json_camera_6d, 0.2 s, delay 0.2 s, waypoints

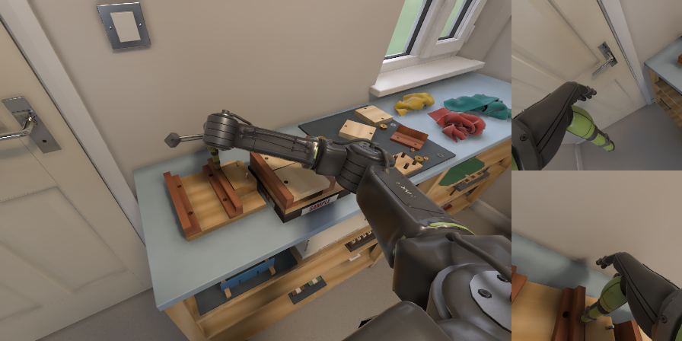R -123 -60 690, -7 53 85, -23 -83 50, 96, tips 13 -13 123, 24 106 124, 7 106 125, -10 40 66, -22 39 59. L -500 20 264, 1 73 68, 45 61 -65, 96, tips 15 12 123, 21 -106 124, 4 -106 125, -13 -107 122, -28 -104 102. Base. Camera 513, 0 -73 -68
{"right": {"position": [-0.123, -0.060, 0.690], "rotation": [-0.970, 0.162, -0.178, -0.231, -0.835, 0.500], "gripper": 0.096, "thumb": [0.013, -0.013, 0.123], "index": [0.024, 0.106, 0.124], "middle": [0.007, 0.106, 0.125], "ring": [-0.010, 0.040, 0.066], "little": [-0.022, 0.039, 0.059]}, "left": {"position": [-0.500, 0.020, 0.264], "rotation": [0.894, -0.310, 0.323, 0.448, 0.611, -0.653], "gripper": 0.096, "thumb": [0.015, 0.012, 0.123], "index": [0.021, -0.106, 0.124], "middle": [0.004, -0.106, 0.125], "ring": [-0.013, -0.107, 0.122], "little": [-0.028, -0.104, 0.102]}, "base": [0.000, 0.000, 0.000]}

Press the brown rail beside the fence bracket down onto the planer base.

{"right": {"position": [-0.122, -0.060, 0.690], "rotation": [-0.970, 0.171, -0.175, -0.236, -0.846, 0.478], "gripper": 0.096, "thumb": [0.020, -0.010, 0.124], "index": [0.024, 0.105, 0.124], "middle": [0.007, 0.106, 0.125], "ring": [-0.010, 0.041, 0.065], "little": [-0.021, 0.039, 0.059]}, "left": {"position": [-0.501, 0.019, 0.265], "rotation": [0.894, -0.310, 0.323, 0.447, 0.609, -0.654], "gripper": 0.096, "thumb": [0.015, 0.011, 0.123], "index": [0.021, -0.106, 0.124], "middle": [0.004, -0.106, 0.125], "ring": [-0.013, -0.107, 0.122], "little": [-0.028, -0.104, 0.102]}, "base": [0.000, -0.001, 0.000]}
